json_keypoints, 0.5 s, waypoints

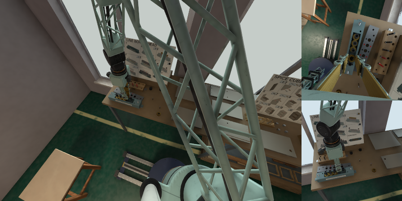R 446 569 112, 0 1 -100, 99 10 0, 30. Base. Camera 46 233 781, 52 18 -84, 33 -94 0
{"arm": {"points": [445.8, 567.7, 231.7, 421.1, 566.6, 111.6, 471.0, 571.6, 111.8]}, "base": [0.0, 0.0, 0.000]}

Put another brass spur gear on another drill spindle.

{"arm": {"points": [446.5, 569.2, 227.7, 436.0, 568.1, 107.7, 456.1, 570.1, 107.7]}, "base": [0.0, 0.4, 0.000]}
